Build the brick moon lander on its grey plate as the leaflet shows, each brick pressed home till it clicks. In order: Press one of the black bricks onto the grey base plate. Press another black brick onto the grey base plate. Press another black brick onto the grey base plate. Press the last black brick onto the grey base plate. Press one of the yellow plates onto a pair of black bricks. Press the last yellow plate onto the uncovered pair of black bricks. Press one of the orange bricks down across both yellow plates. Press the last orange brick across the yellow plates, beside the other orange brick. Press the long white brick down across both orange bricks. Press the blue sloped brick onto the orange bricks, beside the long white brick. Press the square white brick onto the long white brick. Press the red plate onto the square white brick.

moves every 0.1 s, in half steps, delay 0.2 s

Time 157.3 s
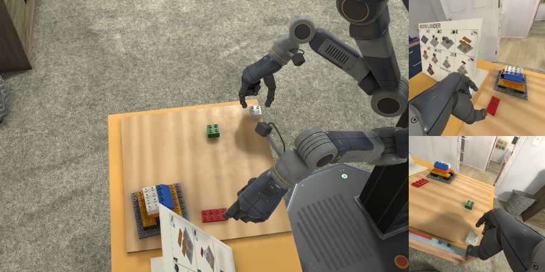C555 R532763464502594466400500494031t515515625i515578625m506543574r490541566l479539559e621750460 L516748377462588527561502579031t515485625i515421625m506456574r490460567l479461560e608749414

L552496482497534497500
L553498485500534496500
L553498485500536496500e491506479
L549498485499534497500e488502482
L542498487499528497500
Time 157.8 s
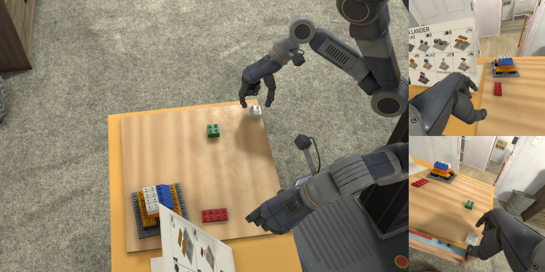C555 R532763464502594466400500494031t515515625i515579625m506543574r490541566l479539559e621750460 L531747372476590536584501554031t515485625i515421625m506456574r490460567l479461560e609753406

L532498489499522497500
L522498494501514498500
L512498498500508500500
L504500500
hold
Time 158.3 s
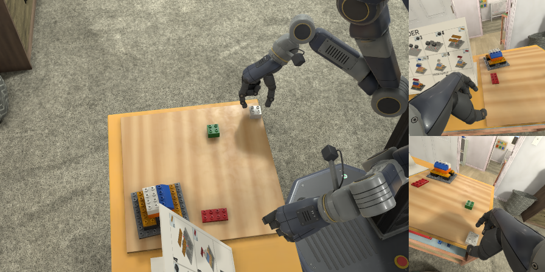C555 R532763464502594466400500494031t515515625i515579625m506543574r490541566l479539559e621750460 L539747370484591539593500538031t515485625i515421625m506456574r490460567l479461560e607753403

hold
hold
Re495500491
Re492498482
Re491498479
R502504501
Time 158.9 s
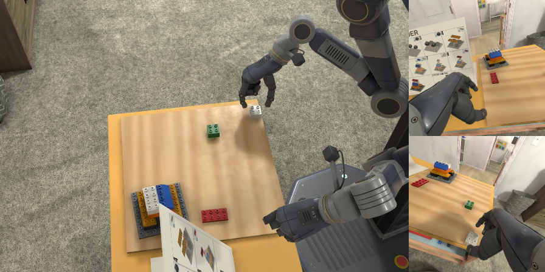C555 R532763464502594466400500494031t515515625i515579625m506543574r490541566l479539559e620750458 L539747370484591539592500538031t515485625i515421625m506456574r490460567l479461560e607753403

R500512500e502492484
R501520498e507490481
R502524501e509490482
R502522501t500505500i500495500e507490483
R500514500e504492489
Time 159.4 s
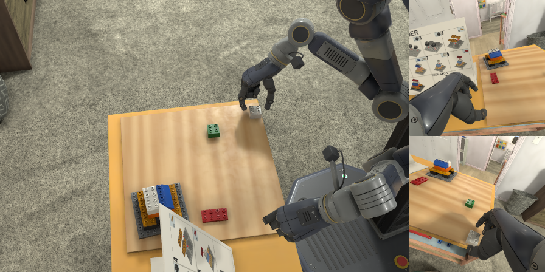C555 R532767464502594466400500494031t515515625i515579625m506543574r490541566l479539559e621748453 L539747370484591539592500538031t515485625i515421625m506456574r490460567l479461560e607753403

R500508500t500502499i500499500e502498494
R502504501t500506499i500495500m500500499r500500499e501500498
Rt500501500i500499500m500501500r499500500e502500501
Rt500506499i500494499m500500499r500500499l500500499
Rt500503500i500496500m500500501r500500501l500500501
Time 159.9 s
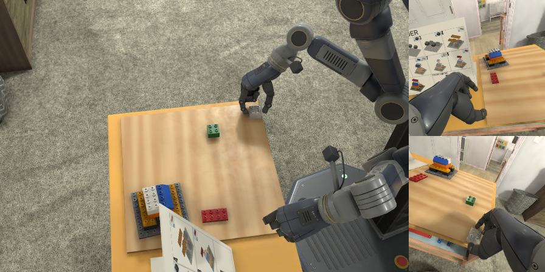C555 R532770464502594466400500494021t515522624i515572625m506543573r490541565l479539559e621747452 L539747370484591539592500538031t515485625i515421625m506456574r490460567l479461560e607753403

Rl500500501
Rt499502501i499497501
Rt499503500i499501500
Rt500501500i500499500
Rt501506498i501492498m500500499r500500499l500500499
Rt501510498i502486497m500500497r500500497l501500497
Rt501513497i502485496
